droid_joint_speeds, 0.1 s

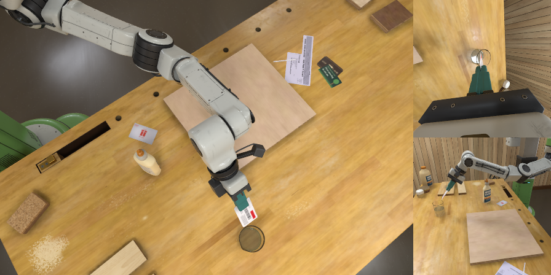R joints 55 83 53 45 -57 -73 89, 474 -771 201, -1 -61 -79, -1 -79 61, 0. Torso joints 405. Camera 346 -805 993, 19 27 -94, 81 -59 -1

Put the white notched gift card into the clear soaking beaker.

[0.40, 0.12, -0.10, -0.74, 0.05, 0.27, 0.27, 1.00, 0.000]
